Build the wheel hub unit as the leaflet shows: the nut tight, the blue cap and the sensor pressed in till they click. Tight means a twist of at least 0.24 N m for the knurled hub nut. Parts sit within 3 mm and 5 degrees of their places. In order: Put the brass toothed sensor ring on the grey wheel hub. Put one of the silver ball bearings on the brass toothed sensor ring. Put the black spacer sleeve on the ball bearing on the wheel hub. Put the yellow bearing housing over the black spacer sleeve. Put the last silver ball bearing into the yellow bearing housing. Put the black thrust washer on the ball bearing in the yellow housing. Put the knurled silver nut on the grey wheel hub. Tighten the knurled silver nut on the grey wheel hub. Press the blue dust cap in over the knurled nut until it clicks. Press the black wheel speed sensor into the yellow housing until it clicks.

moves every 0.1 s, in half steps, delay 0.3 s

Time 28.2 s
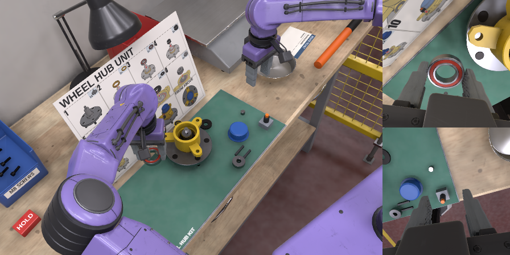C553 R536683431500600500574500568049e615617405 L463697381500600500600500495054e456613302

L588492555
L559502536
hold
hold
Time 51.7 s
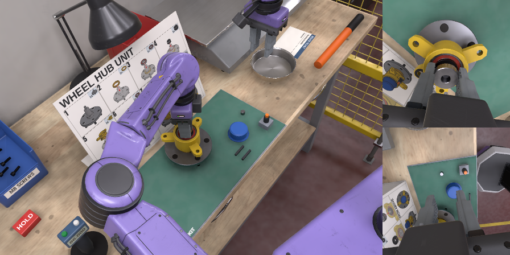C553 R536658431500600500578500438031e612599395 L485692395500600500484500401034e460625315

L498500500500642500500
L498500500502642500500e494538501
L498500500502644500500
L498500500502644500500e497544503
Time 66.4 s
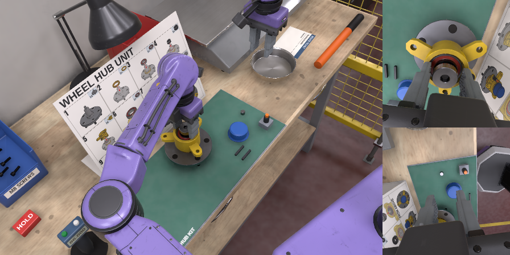C553 R536658431500600500579500438031e612598395 L485692395500600500423500563045e458642315

L500498500500370500500
L500498498500358500500e502462500
L500498498500356500500
L500500500500356500500e503466497
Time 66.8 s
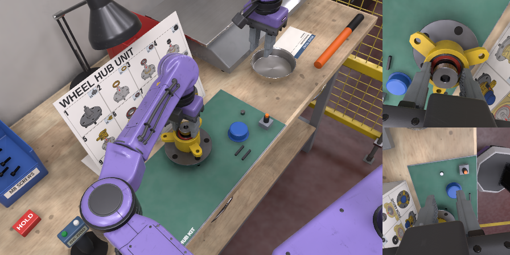C553 R536658431500600500578500438031e612598395 L485693395500600500407500538045e458640315

L500500500500356500500
L500500500500356500500
L500498500500356500500e508464498
L500498500500358500500
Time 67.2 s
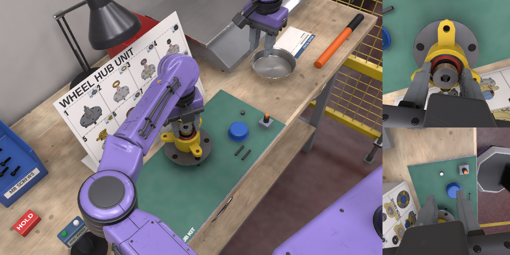C553 R536658431500600500578500438031e612598395 L485692395500600500410500457045e458634315

L500498500500358500500
L500500500500356500500e515460501
L500500500500356500500
L500500498500356500500
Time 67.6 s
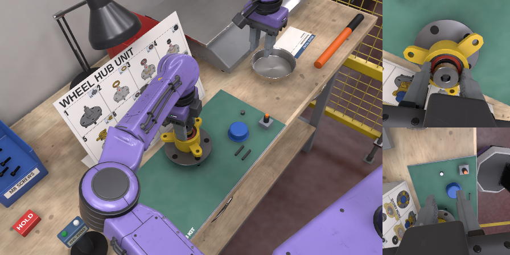C553 R536658431500600500579500438031e612598395 L485693395500600500471500404045e459628315

L500498500500356500500e521460502
L500498500500356500500
L500498500500356500500
L500500500500358500500e528462504
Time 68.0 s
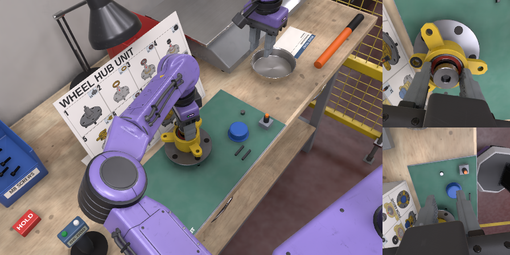C553 R536658431500600500579500438031e612598395 L485693395500600500551500414045e462621316

L500500500500358500500
L500500498500356500500
L500498498500356500500e536462504
L500498500500356500500
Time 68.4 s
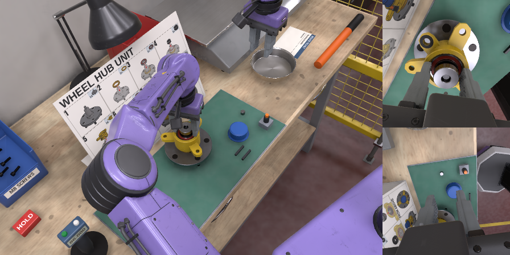C553 R536658431500600500578500438031e612598395 L485693395500600500598500480045e467614317

L500498500502356500500
L500500500502356500500e542468507
L500500500502356500500
L500500500500364500500
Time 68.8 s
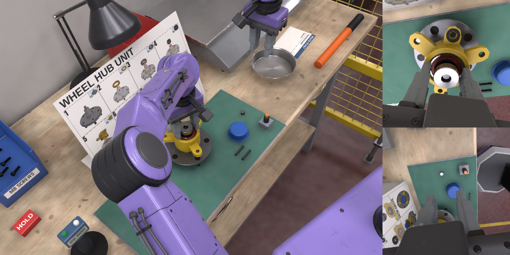C553 R536658431500600500578500438031e612598395 L485693395500600500586500550045e473607317

L498498500500404500500
L498498500500448500500
hold
L500500500500496500460
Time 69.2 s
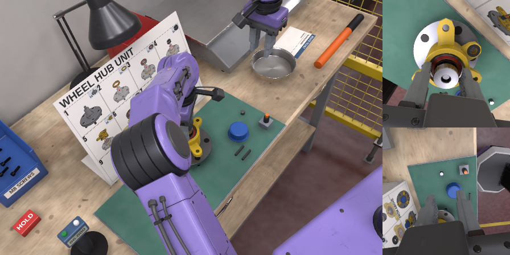C553 R536658431500600500578500438031e612598395 L485693395500600500512500599045e481602319

L500500498500500500460
L502500500500502500460
L502500500500502500490
L502500500500508500490
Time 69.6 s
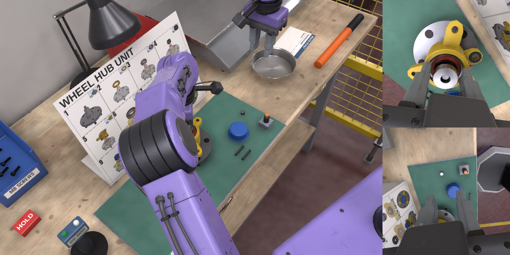C553 R536658431500600500579500438031e612598395 L484692395500600500498500600035e483601319

L502500500500546500490e477510497
L502500500500592500500
L502500500500626498500
L502500500500640498500
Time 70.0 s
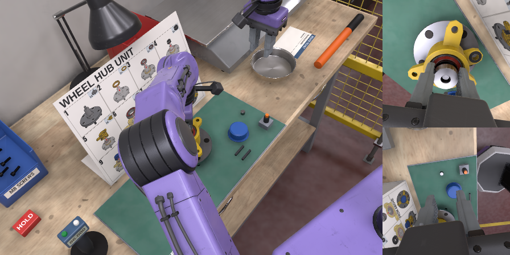C553 R536658431500600500579500438031e612598395 L484692395500600500501500600035e483601319

L502500498500644498500e451536492
L502500498500644500500
L502500498500644500500e453542492
L500500498500644500500
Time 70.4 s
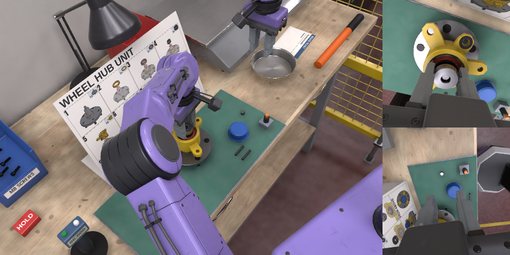C553 R536658431500600500579500438031e612598395 L485692395500600500564500577035e477604318

L500500498500644500500
L500500498500646500500e464546496
L500500498500644500500
L500500498500644500500
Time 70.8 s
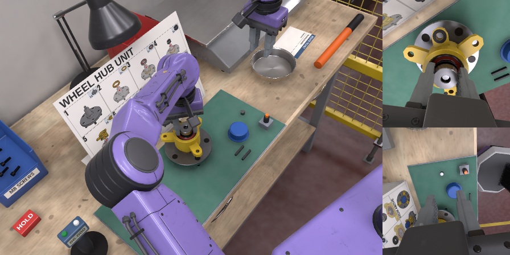C553 R536658431500600500578500438031e612598395 L485693395500600500600500504035e470610317

L498500498500644500500e474542495
L498500498500644500500
L498500498500644500500e477546497
L498500498500644500500
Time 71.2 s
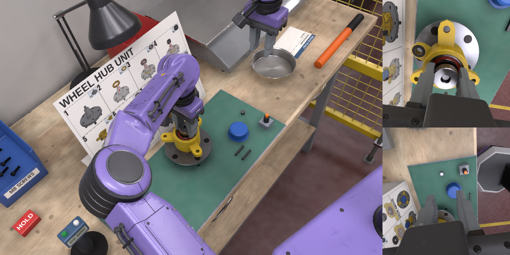C553 R536658431500600500578500438031e612598395 L485693395500600500570500429035e464617316

L496500499500644500500e483544498
L496500499500644500500
L496500501500642500500e487544497
L496500501500642500500
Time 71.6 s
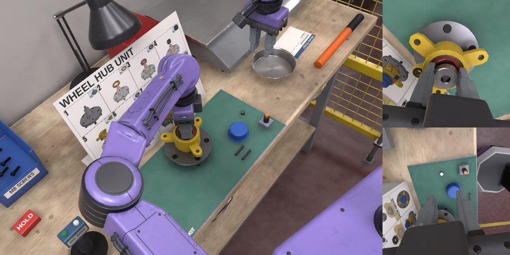C553 R536658431500600500578500438031e612598395 L485693395500600500494500400035e461624316

L496500501500644500500e492544500
L496500501500644500500
L498500500502644500500
L498500502502644500500e496538501
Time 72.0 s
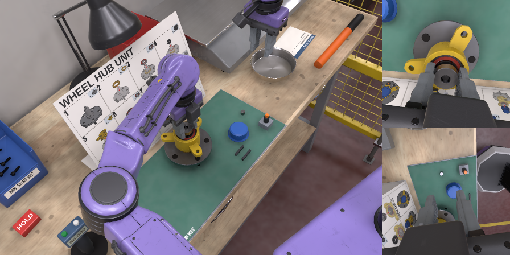C553 R536658431500600500578500438031e612598395 L485693395500600500430500429035e459631315

L498500502502644500500
L498500502502636500500e498542502
L500500500500598500500
L500500500500554500467
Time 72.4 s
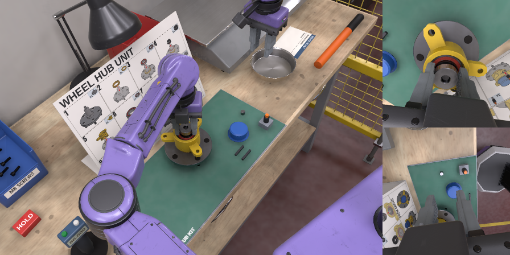C553 R536658431500600500579500438031e612598395 L485693395500600500401500515035e458637315

hold
hold
hold
hold
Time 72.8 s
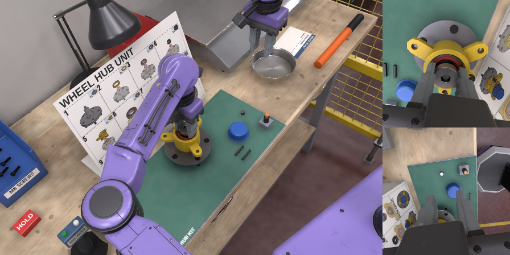C553 R536658431500600500578500438031e612598395 L485693395500600500422500562033e458642315

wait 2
L500500500500500500514
L500500500500500500512
hold
L500500500
R519500504 L500486500
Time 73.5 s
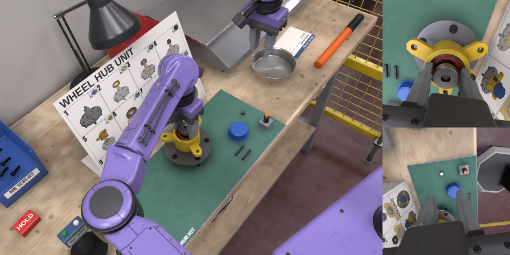C553 R536658431500600500579500438031e612598395 L485693395500600500422500563046e458642316

R552500513 L502460500
R580498521 L515446505
R598498526e580510501 L540452514
R585498522500500498500e567512500 L568478522e534488535
R552500513 L589506532500498500500e550502549
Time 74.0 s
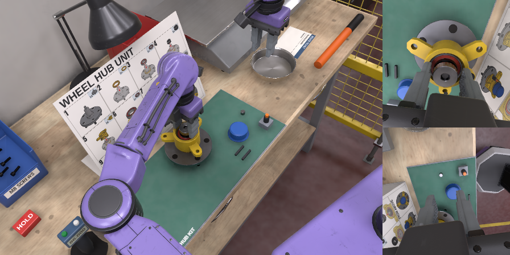C553 R539658431500600500579500438031e615598395 L484691395500600500422500563045e458641316

L600534535500498500520e556514549
R502502502 L598552536e560526550
L596562534502498500500
L597568532
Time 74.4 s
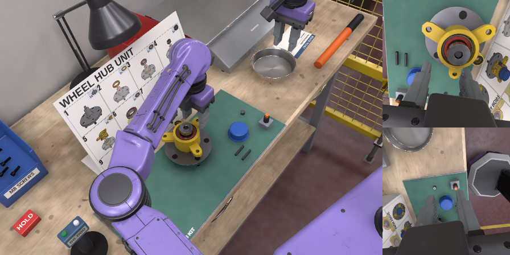C553 R553658435500600500578501438031e626600395 L494685398500600500422500563045e463638320

L593568531502498500500
L582562527
L558546520500498500500
L531526512
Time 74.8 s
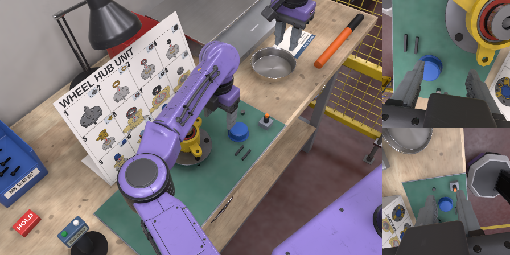C553 R553658435500600500578500438031e626599395 L510695404500600500421500562065e473642329

hold
L502502502502500500500
hold
hold
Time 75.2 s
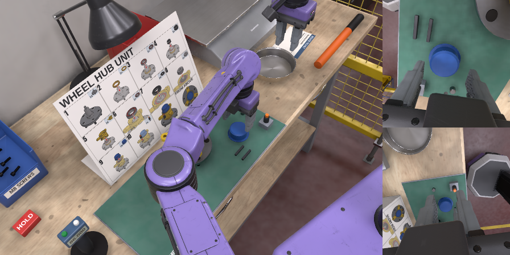C553 R553658435500600500578500438031e626599395 L521703408500600499421500561065e482646334

L502528500e502524500
L502556500
L502572500
L500564500
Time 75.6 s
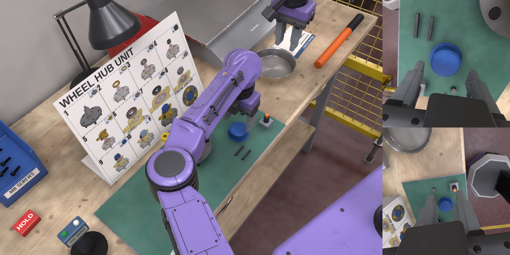C553 R553658435500600500578500438031e626599395 L521704408500600500421500561065e483646334

L500542500
hold
hold
L500500500500500500460
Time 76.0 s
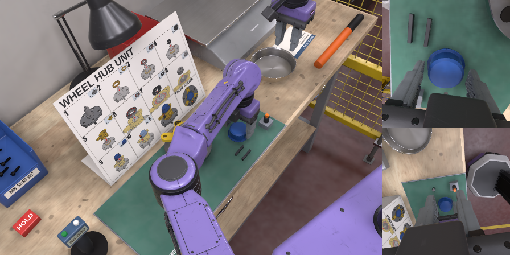C553 R553658435500600500578500438031e626600395 L522713408500600500421500561065e484651334

L500500500500500500460
L500500500500500500460
L500500500500500500490
L500494498500500500490
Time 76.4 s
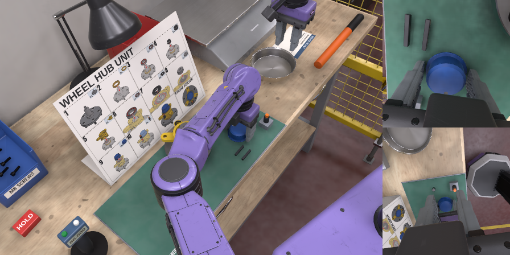C553 R553658435500600500578500438031e626599395 L522716408500600500421500561065e484652334

L498470498500500500490
L491442496
L469418490500498500500e467464489
L449408481
L429404475500496500500
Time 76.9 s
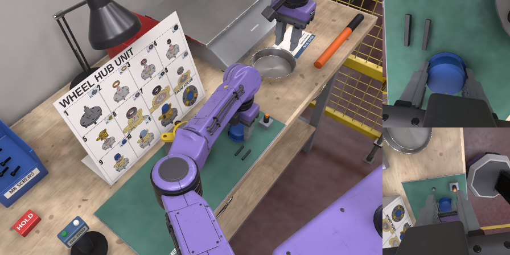C553 R553658435500600500578500438031e626600395 L522715408500600500421500561051e484652334

L420404470500496500500
L417408469
L415416469498496498500e446456461
L406436465498496500500e443474453
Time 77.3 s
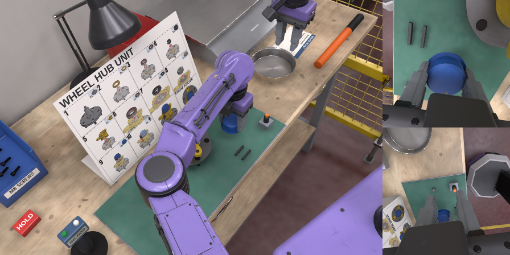C553 R553658435500600500579500438031e626600395 L515701406500600501420499560051e476645331

L396458463498494500500
L398484463498494500500
L409500469
L442506478
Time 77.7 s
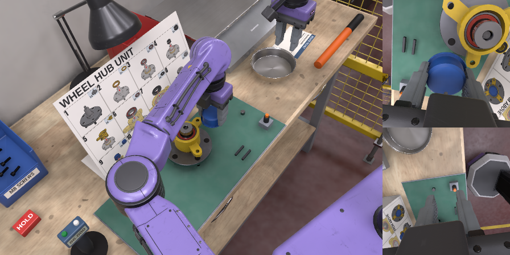C553 R553658435500600500578500438031e626600395 L501686401500600501419500558051e466637324

hold
hold
L500500500
hold
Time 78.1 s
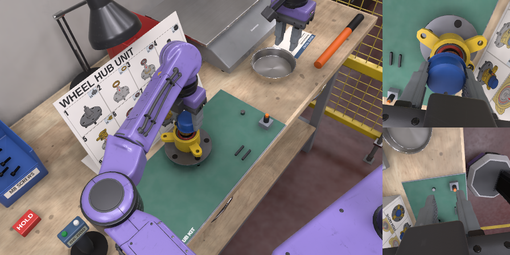C553 R553658435500600500578500438031e626600395 L486685395500600500417500556051e458637316

hold
R493526487500488500500 L498516500
R486554474500478500500 L498532500
R479586462500464500500 L500544500e498528500
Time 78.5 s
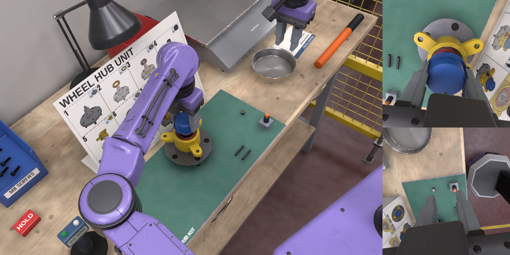C553 R553658435500600500578500438031e626600395 L485685395500600500417500556051e458637316

R474600457500460500500 L500544500e495532497
R473608451500456500500e494542528 L500542500
R472610449500454502500 L500534500
R472610449498454502500 L500526500
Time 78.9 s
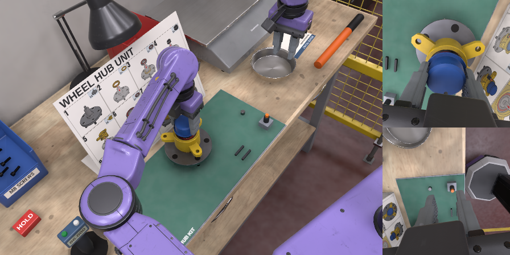C553 R551665432501600500584500446031e626602396 L485689395500600500417500556051e458639316

R471610451498454502500 L500522498
R473602459500458500500e474540522 L500510498
R476586464500464500500e478536519 L500500498
R485554477 L500496498
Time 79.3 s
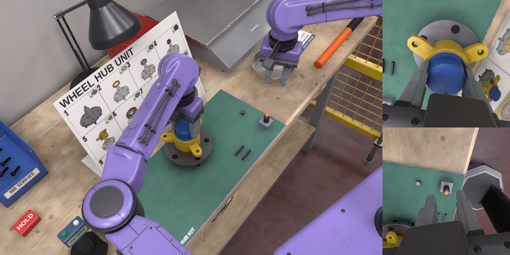C553 R547683424500600500595500470031e625608401 L485693395500600500417500556051e458642316

R491526488
R499506494500496502500
hold
hold
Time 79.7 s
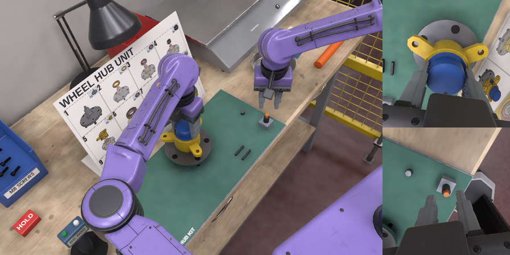C553 R543699417500600500600500491031e620614404 L485693395500600500417500556051e458642316

hold
L500496500500498500514
L500496500500498500512
hold
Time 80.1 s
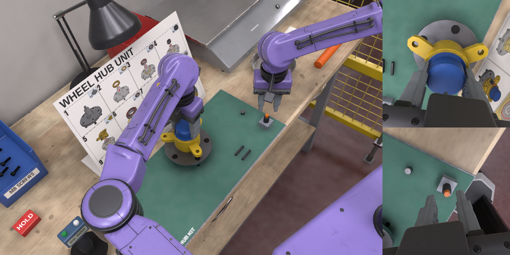C553 R543699417500600500600500493031e620614404 L485693395500600500417500556051e458642316

R500500500
L500484498
L500454498
L501428485
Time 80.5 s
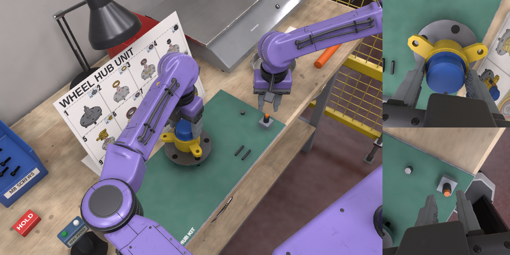C553 R543699417500600500600500493031e620614404 L485692395500600500417500556063e458642316

L505422466
L507428437e467464452
L509438408
L508446388
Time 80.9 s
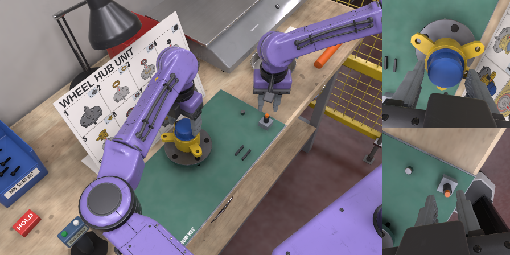C553 R543699417500600500600500493031e620614404 L484686395500600500417500556063e457638315

L510448375
L511450371
L511450371
R500516500 L511450373e471474404
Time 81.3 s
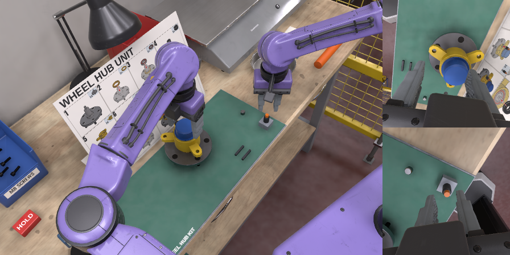C553 R543699417500600500600500493031e620614404 L486675382500600501417499556063e451632306

R500544500 L511450373e477476403
R502568500 L511452381
R502572500 L509458392
R500556500500500500500 L509468418
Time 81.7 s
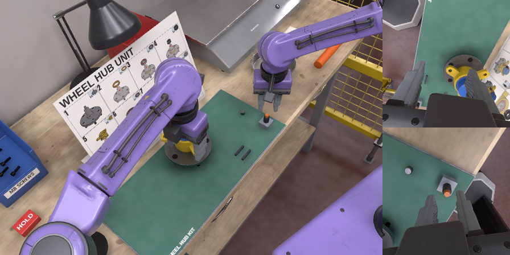C553 R543700417500600500600500493031e620614405 L487667361500600501417499556063e445625289

R500532500 L506482452
hold
hold
R500500500500500500469 L500500500
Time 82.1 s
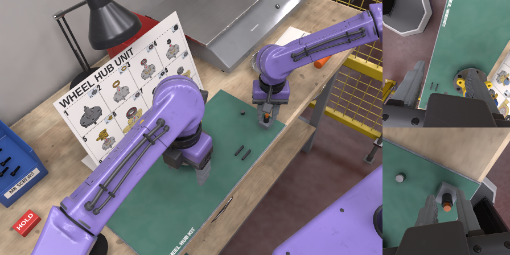C553 R543710417500600500600500493031e617618406 L489659343500600501417499556063e442622275

hold
hold
hold
R500484500e508500498
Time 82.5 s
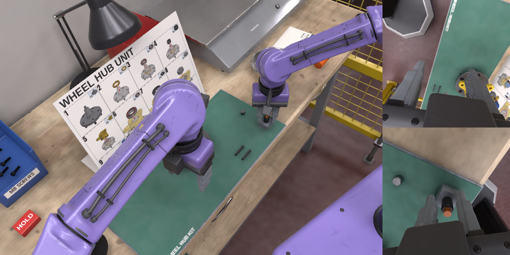C553 R543712417500600500600500493026e617619406 L489658340500600500417500556063e442621273

R498454500e513486493
R485430499500498500500e506476490
R464424496500494500500
R436432489500488500500
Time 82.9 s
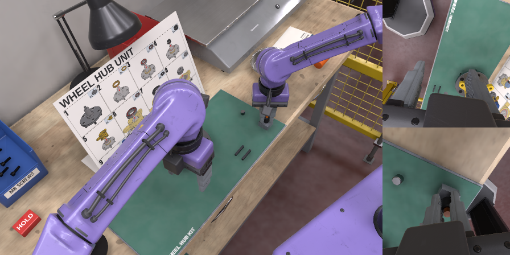C553 R543712416500600500600500493015e617619406 L489658340500600500417500556063e442621273

R407442486500482500500
R386446482500476500500e404488490
R377450480500474500500e395496486
R375450480500474500500e394504482
